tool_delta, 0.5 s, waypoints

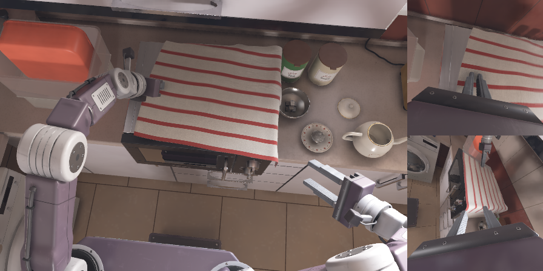R 269 823 180, -52 58 63, 8 -70 71, 45. L -142 922 482, 29 85 44, 94 -16 -30, 10. Camera 2122, 0 95 32, 100 0 0

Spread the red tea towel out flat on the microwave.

R500500500 L500500500500500500501
